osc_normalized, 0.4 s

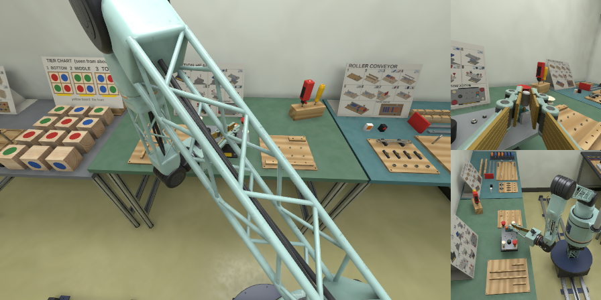R 703 210 144, 77 -64 -3, -64 -77 0, 16. Camera 60 214 674, 69 3 -72, 5 -100 0

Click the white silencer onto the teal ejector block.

[0.000, -0.001, -0.023, 0.014, 0.015, 0.001, 0.91]
